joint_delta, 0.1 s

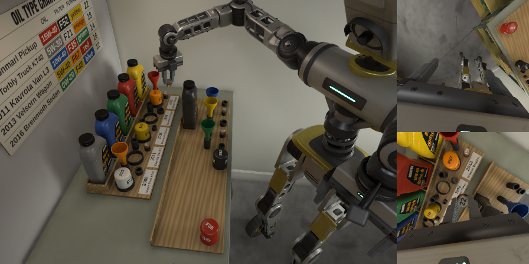R joints 41 98 -52 89 -92 77 81, 320 -611 207, 1 -15 -99, -100 -5 0, 24. L joints 107 59 -82 124 -70 103 -112, 333 216 354, 0 0 -100, 0 -100 0, 110. Torso joints 483. Base. Camera 690 278 812, -36 -62 -69, -86 50 0

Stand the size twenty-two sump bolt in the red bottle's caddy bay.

R478419498405455471518477 B500500500
